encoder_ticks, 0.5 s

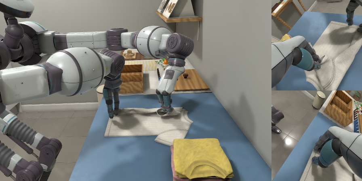R joints 130 46 -96 114 105 -66 -34, 621 -78 28, 2 -22 -97, -15 96 -22, 25, tips 21 36 153, 30 80 155, 6 81 154. L joints 126 12 -87 58 111 -81 -63, 862 -77 67, 5 19 -98, 31 93 19, 0, tips 21 -48 155, 30 -65 156, 6 -62 155. Torso joints 280. Base. Camera 911 -921 479, -19 91 -37, 98 19 -5
3524,2572,951,3346,3239,1302,1657,25,21,36,153,30,80,155,6,81,154,3482,2184,1061,2709,3315,1124,1327,0,21,-48,155,30,-65,156,6,-62,155,280,0,0,2048

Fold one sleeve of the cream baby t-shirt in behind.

3524,2577,952,3354,3237,1302,1659,25,21,36,153,30,80,155,6,81,154,3482,2174,1064,2686,3314,1117,1315,0,22,-64,150,29,-54,152,6,-57,153,280,0,0,2048
